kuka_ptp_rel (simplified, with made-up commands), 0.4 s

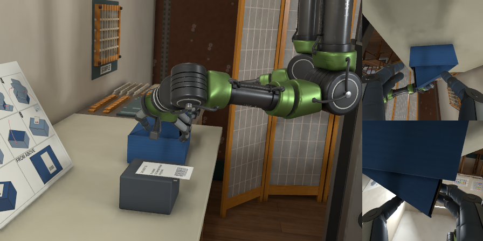R joints 18 -12 88 -83 69 -32, 423 -86 918, 2 99 -17, -97 -2 -23, 56, tips 0 -39 145, 12 37 147, -12 31 146. L joints 27 -13 110 60 -76 162, 419 183 921, 0 -74 -67, 99 -8 9, 75, tips 0 47 146, 12 -45 147, -12 -46 147. Torso joints 688. Base. Camera 248 1223 1209, 12 -96 -24, -99 -14 6

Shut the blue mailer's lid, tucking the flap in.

R: PTP_REL {A1 0.21, A2 0.56, A3 0.06, A4 -4.40, A5 0.63, A6 6.75}
R: GRIP(40.5)
L: GRIP(75.5)
